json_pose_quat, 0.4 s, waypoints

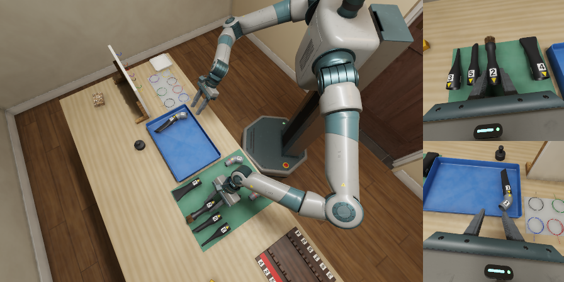R 619 158 91, 46 40 -80, 60 -80 -5, 51. L 481 654 33, 47 40 -79, 65 -76 0, 36. Camera 449 768 995, 6 -42 -90, -99 -12 -1
{"right": {"position": [0.619, 0.158, 0.091], "rotation": [0.124, -0.902, -0.290, -0.295], "gripper": 0.051}, "left": {"position": [0.481, 0.654, 0.033], "rotation": [0.111, -0.888, -0.328, -0.303], "gripper": 0.036}}

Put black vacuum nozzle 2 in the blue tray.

{"right": {"position": [0.547, 0.136, 0.087], "rotation": [0.107, -0.925, -0.236, -0.280]}, "left": {"position": [0.498, 0.596, 0.073], "rotation": [0.108, -0.890, -0.323, -0.304], "gripper": 0.026}}
